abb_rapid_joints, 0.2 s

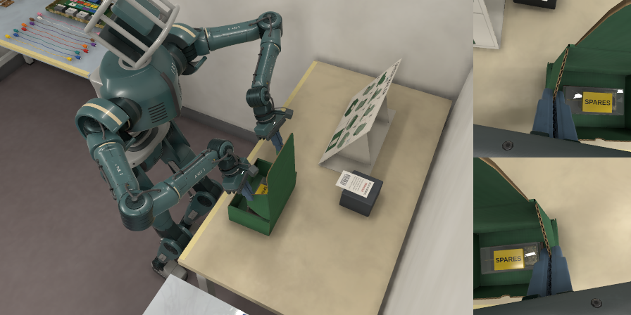R joints 89 39 -93 116 63 -79 73, 477 -110 194, 43 4 -90, 14 -99 2, 2. L joints 100 39 -107 117 67 -71 76, 477 120 193, 43 -4 -90, -13 -99 -2, 2. Torso joints 412. Base. Camera 855 -837 1361, -32 56 -77, 89 46 -4
T_ROB_R: MoveAbsJ [88.7,38.7,-93.5,116.3,62.6,-79.2,72.7], vmax, fine, tool0;
T_ROB_R: g_MoveTo 2.1;
T_ROB_L: MoveAbsJ [100.2,39.0,-106.7,117.0,67.0,-70.5,76.1], vmax, fine, tool0;
T_ROB_L: g_MoveTo 2.0;
Set_torso [411.9];
Set_base [0.0,0.0,0.0];

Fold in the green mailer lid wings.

T_ROB_R: MoveAbsJ [86.6,35.1,-94.6,120.1,53.3,-85.1,91.2], vmax, fine, tool0;
T_ROB_R: g_MoveTo 0.1;
T_ROB_L: MoveAbsJ [98.2,35.6,-107.4,121.5,56.9,-76.3,96.8], vmax, fine, tool0;
T_ROB_L: g_MoveTo 0.4;
